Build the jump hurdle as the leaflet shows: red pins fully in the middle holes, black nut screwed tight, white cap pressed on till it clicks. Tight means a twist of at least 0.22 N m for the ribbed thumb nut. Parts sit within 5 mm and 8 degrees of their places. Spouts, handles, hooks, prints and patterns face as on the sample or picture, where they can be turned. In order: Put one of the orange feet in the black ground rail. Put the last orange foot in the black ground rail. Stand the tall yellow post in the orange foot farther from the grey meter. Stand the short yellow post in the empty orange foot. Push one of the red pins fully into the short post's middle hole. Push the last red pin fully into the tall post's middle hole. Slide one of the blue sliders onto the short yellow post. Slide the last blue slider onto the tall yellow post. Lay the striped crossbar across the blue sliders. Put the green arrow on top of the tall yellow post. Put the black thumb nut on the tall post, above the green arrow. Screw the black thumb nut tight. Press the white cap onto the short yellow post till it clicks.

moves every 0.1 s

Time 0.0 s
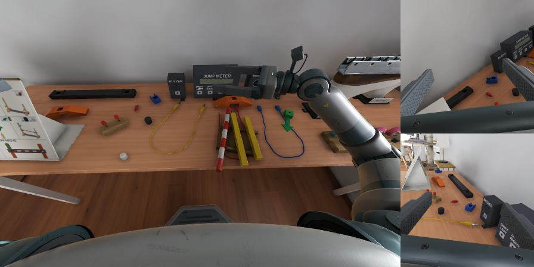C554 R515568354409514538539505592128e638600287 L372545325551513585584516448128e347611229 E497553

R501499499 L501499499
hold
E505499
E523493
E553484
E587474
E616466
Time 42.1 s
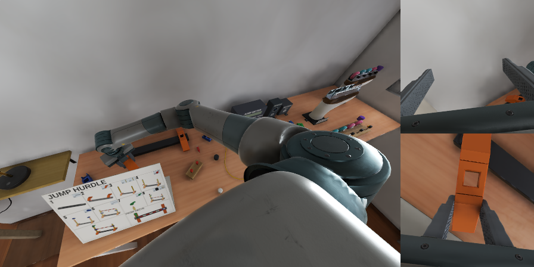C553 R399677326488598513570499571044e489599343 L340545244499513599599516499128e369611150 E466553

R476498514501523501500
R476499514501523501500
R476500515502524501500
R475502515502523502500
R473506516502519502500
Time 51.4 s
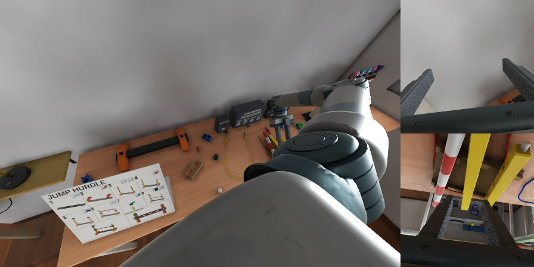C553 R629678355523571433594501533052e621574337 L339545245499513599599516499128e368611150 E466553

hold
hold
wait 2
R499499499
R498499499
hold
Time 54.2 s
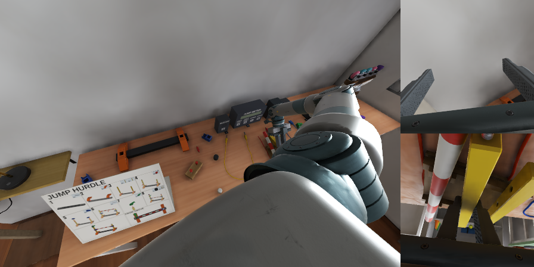C553 R631691350525571434594499534022e618580337 L340545245499513599599516499128e368611150 E466553

R475467498
R457474496
R442485496
R433497496e487505511
R430504496499500501500
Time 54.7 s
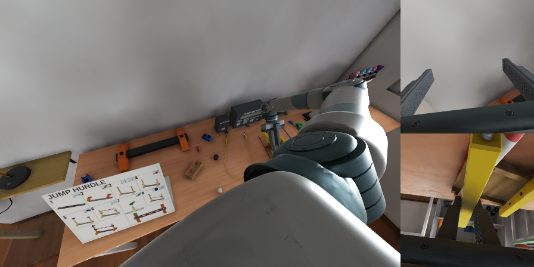C553 R613682349525571434594499534022e620575338 L339545245498513599599516499128e368611150 E466553

R429507496499500503500
R428507495500499505500
R428504495500498508500
R427500495500496510500
R427495497500495513500
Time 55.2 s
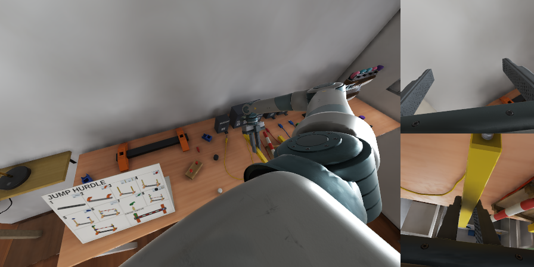C553 R583685348521572434593506537022e612581343 L340545244498513599599516499128e368611150 E466553

R427491497500494516500
R427486497500493519500
R428481497501492521500
R429477498501491522500
R430474498502491522500
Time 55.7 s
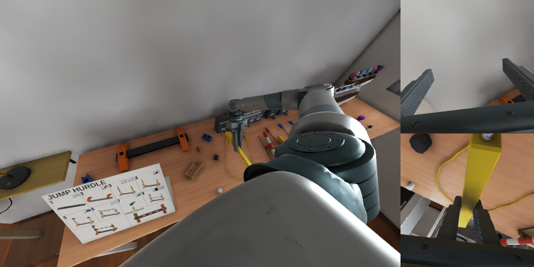C553 R553680347509577437584529547022e606584347 L340545244498513599599516499128e368611150 E466553

R431472498503491522500e487498510
R431471498504490523500
R432471498504490523500
R432471498505490522500
R431472498505490522500
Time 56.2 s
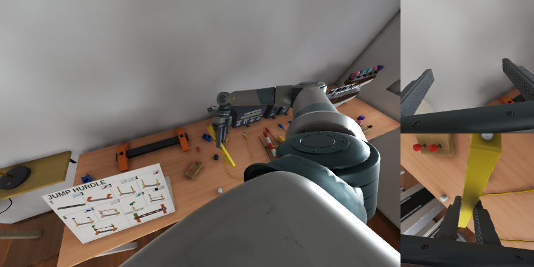C553 R524668347493581441563549560022e600583351 L340545244498513599599516499128e368611150 E466553

R430474498506490521500
R429476499507490521500
R429478499508489521500
R428481499508489521500
R427483499509489521500
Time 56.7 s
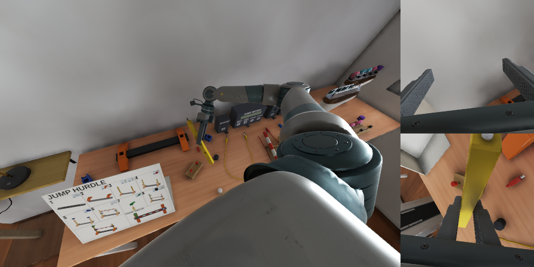C553 R494659347477582447536557573022e589588356 L340545244498513599599516499128e368611150 E466553

R427486498510490520500
R427487499511490520500e460512510
R427489499511490520500e458512509
R427490499512490520500
R427491499512490519500
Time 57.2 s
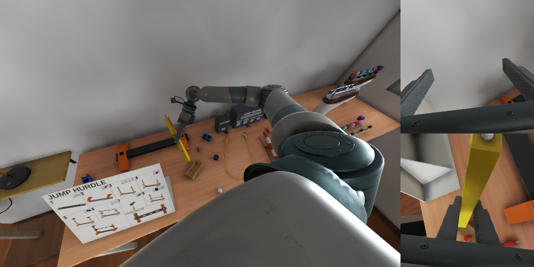C553 R464654347462581455508552585022e573593360 L340545244498513599599516499128e368611150 E466553

R427492499513490518500
R426492500514490518500
R426492499515490518500
R427491500516491518500
R427491500516491517500
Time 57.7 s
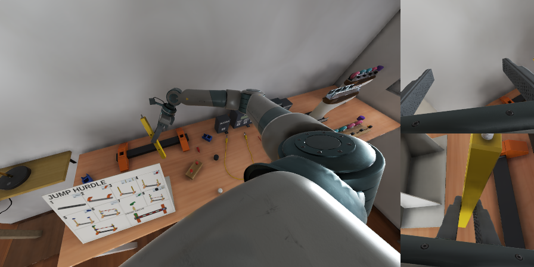C553 R433651347448577464484533593022e553599361 L340545244498513599599516499128e369611150 E466553

R428491500515492516500
R428491499515492514500
R428492499513493512500
R428492499512495510500
R429494500510496508500
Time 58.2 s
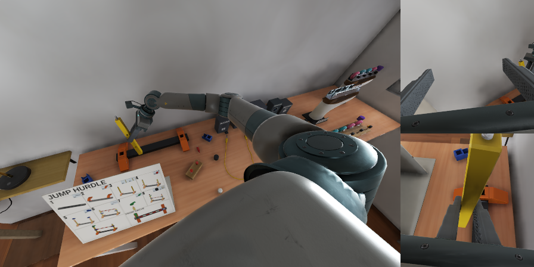C553 R405649347438573471469511595022e530602359 L340545244498513599599516499128e369611150 E466553

R430496499508497506500
R437501499505498504500
R446505499
R464512499
R480515500501501501500
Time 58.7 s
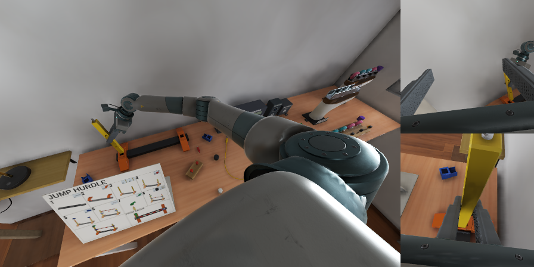C553 R378649346434571474465501594022e506601352 L340545244498513599599516499128e369611150 E466553

R493513501
hold
R501503500
hold
hold
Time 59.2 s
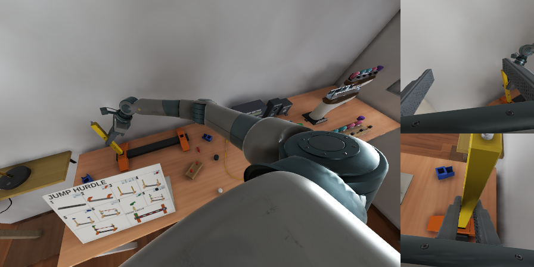C553 R374653347433570476466500594022e504602350 L340545244499513599599516499128e369611150 E466553

hold
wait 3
R502498500
R504498500
hold
hold
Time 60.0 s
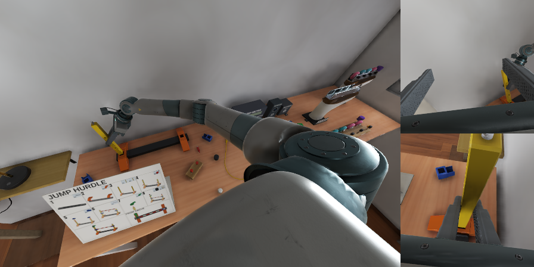C553 R375653347433571476466500594022e504603350 L340545244499513599599516499128e369611150 E466553

hold
hold
R501501500
R501504499501500500500
R501507499
R501508499
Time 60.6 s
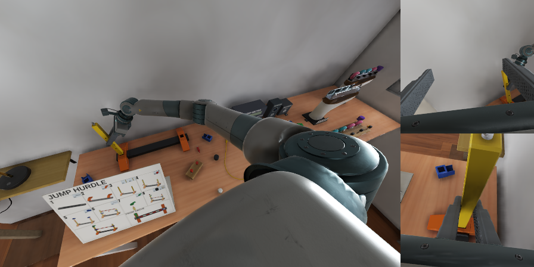C553 R375655347434571476466500594022e504603350 L340545244499513599599516499128e369611150 E466553

R501510499
R501512500
R502517500
R502520500
R502518499
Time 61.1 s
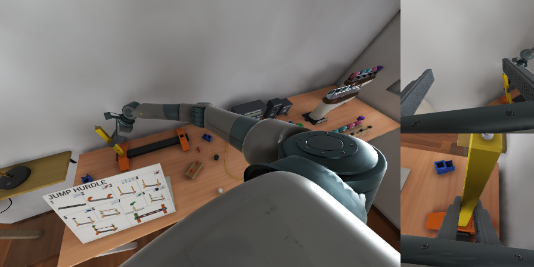C553 R375661347434571476465500594022e504606348 L340545244499513599599516499128e369611150 E466553

R501515499
hold
hold
R502500500
hold
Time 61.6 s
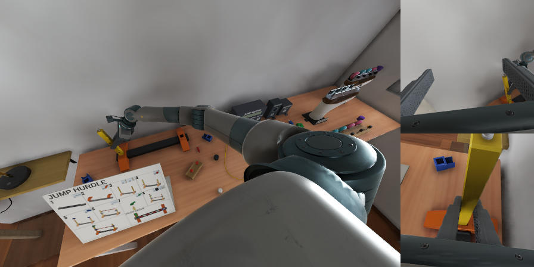C553 R375665347434571476466499594022e503608347 L340545244499513599599516499128e369611150 E466553

hold
R501500500500500500524
hold
hold
hold
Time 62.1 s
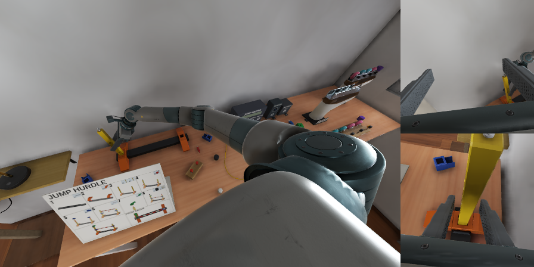C553 R375665347434571476466500594046e503608346 L340545244499513599599516499128e369611150 E466553

hold
hold
R502499500
hold
hold
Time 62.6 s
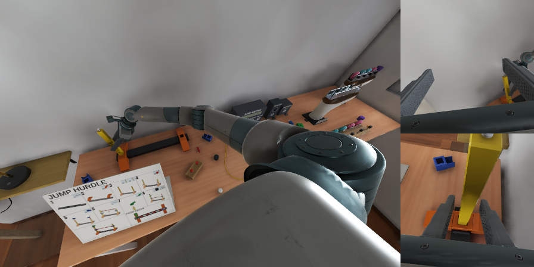C553 R375665347434571476466499594046e503608346 L340545244499513599599516499128e369611150 E466553

hold
hold
R507492501
R515486504
R527481509
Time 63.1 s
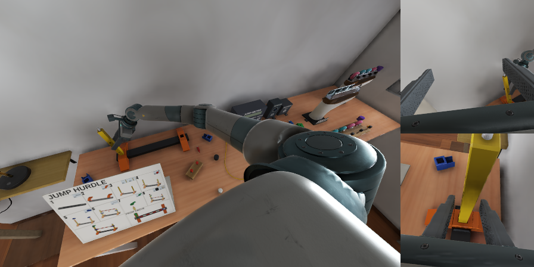C553 R377663347434571476466499594046e505607348 L340545244499513599599516499128e369611150 E466553

R538481513
R551487518499500499500
R559493521497501498500
R564501522495502497500
R566506523493503495500
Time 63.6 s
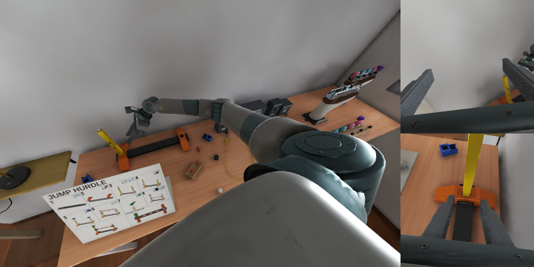C553 R399660355435572475468503595046e524606355 L340545244499513599599516499128e369611150 E466553

R567510522492503493500
R567511522490504492500
R568513521488506490500
R568514521486507488500
R569513519486508486500
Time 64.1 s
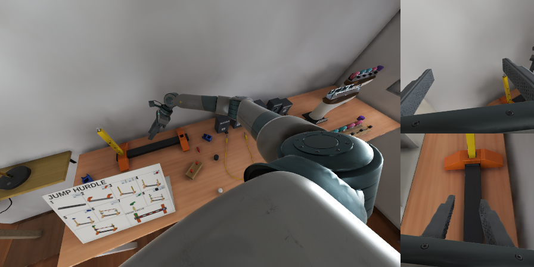C553 R426665364442575469477522595046e544605358 L340545244499513599599516499128e369612150 E466553

R569512517485508485500
R571511514485509484500
R572509512486509484500
R573508509487509484500
R573507507487509483500
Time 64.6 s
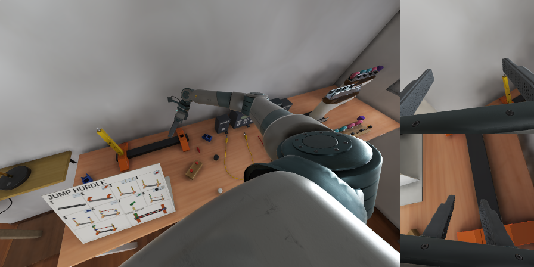C553 R455670370455580459497544590046e559601359 L340545244499513599599516499128e369612150 E466553

R573505504487510483500
R573504502488510483500
R574502500489510482500
R574502498489510482500
R574501497490510481500
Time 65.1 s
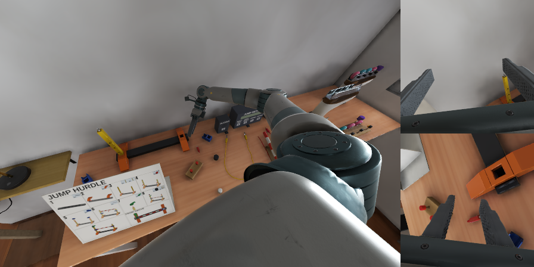C553 R482671370467581452520555581046e575596358 L340545244499513599599516499128e368612150 E466553

R574501496490510481500e531483497
R574500496491509481500
R574500496491509481500
R573500496492510481500
R574501496492510480500
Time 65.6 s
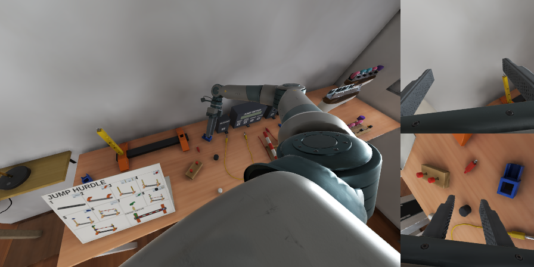C553 R516672369483581444548556567046e588589355 L340545244499513599599516499128e368611150 E466553

R573500496493510480500
R573500496494510480500
R573500496495509479500
R574500496495509479500
R574500496496509479500
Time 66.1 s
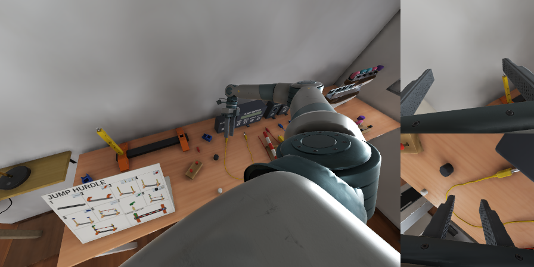C553 R546672367498579439572544554046e599584352 L340545244499513599599516499128e368611150 E466553

R574500497496509479500
R574499497497509479500
R574499496498509478500
R573498496498508479500
R573498497499508480506
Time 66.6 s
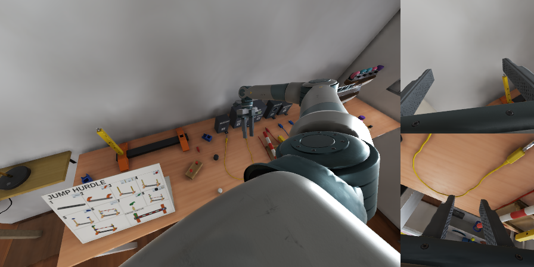C553 R573672366512575435587524543046e607580347 L340545244499513599599516499128e368611150 E466553

R573499497499507482500
R573499497500506484500
R572499496500504487500
R572498497501503490500
R571498497501502493500
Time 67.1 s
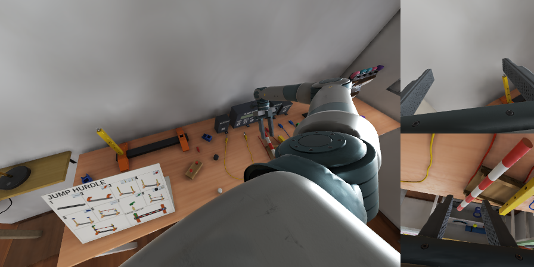C553 R606672365522571433594503535052e613577343 L340545244499513599599516499128e368611150 E466553

R571499497501501495500
R570501496
R570503495
R566506494500500499500
R558510493
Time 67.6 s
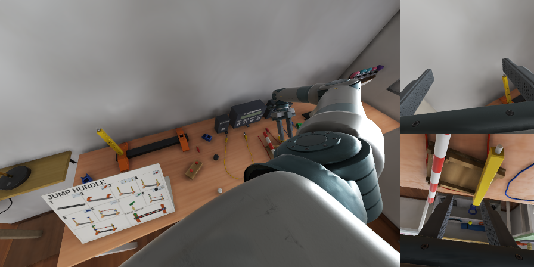C553 R632673363523570433594501533052e617575340 L340545244499513599599516499128e368611150 E466553

R542514492
R525517492
R512513494
hold
hold
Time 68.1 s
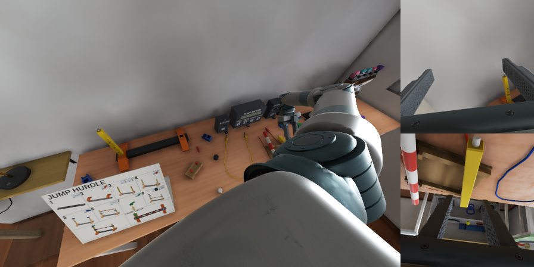C553 R644679361524570433594500534052e616580339 L340545245499513599599516499128e368611150 E466553

hold
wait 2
R499499499
R498499499
hold
hold
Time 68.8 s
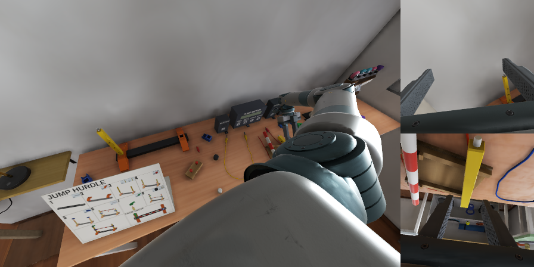C553 R643679361524570433594500534052e617579339 L340545245499513599599516499128e368611150 E466553

hold
R500510496
R501520493e492510502
R502530489
R504532488501500500500
R504529489
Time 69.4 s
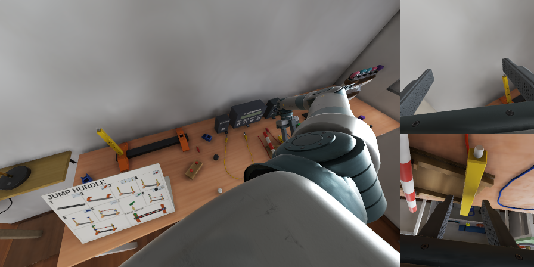C553 R644687358524570433594500534052e614584340 L340545245499513599599516499128e368611150 E466553

R504522490
R502513494
R501506496
hold
R500499499500500500460
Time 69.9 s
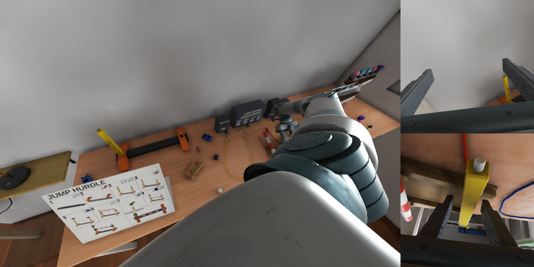C553 R645693356524571433594500534052e612588340 L340545245499513599599516499128e368611150 E466553

R500499499500500500460
R500499499500500500460
hold
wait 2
R500490499
R499481500
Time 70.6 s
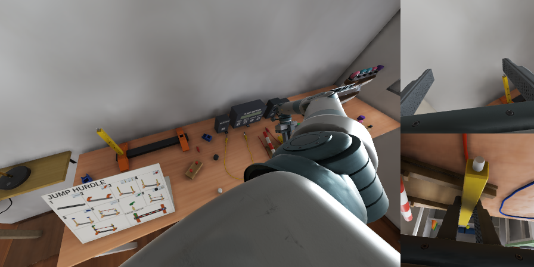C553 R644693356524571433594500534022e613588339 L340545245499513599599516499128e368611150 E466553

R491469502
R479464503500500501500
R463466507500499504500
R448472510499498507500
R437480513499496511500
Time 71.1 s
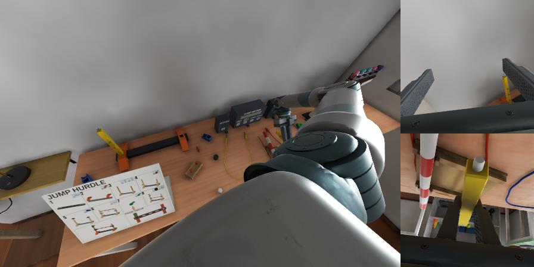C553 R634680358523572434594503535022e618576338 L340545245498513599599516499128e368611150 E466553

R433487513499494515500
R435492513500493518500
R437496512501492521500
R440497511501492522500
R442497510502491522500
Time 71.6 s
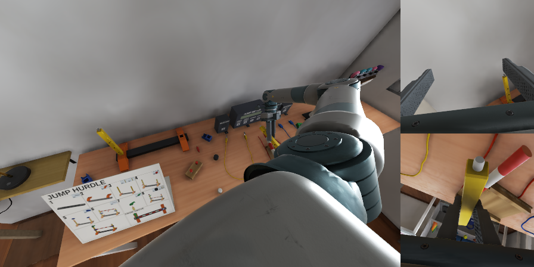C553 R608677364511576436586525545022e617575340 L340545244498513599599516499128e368611150 E466553

R444497510503491522500
R444497509503490522500
R445497508504490522500
R444497507504490522500
R444497506505490521500
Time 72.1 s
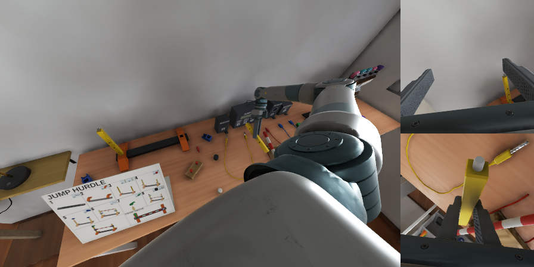C553 R584676368495580440567547558022e615576342 L340545244499513599599516499128e368611150 E466553

R444496504506490521500
R444495503506490521500
R444494503507490521500e495500504
R444492503508490520500
R444490503509490520500
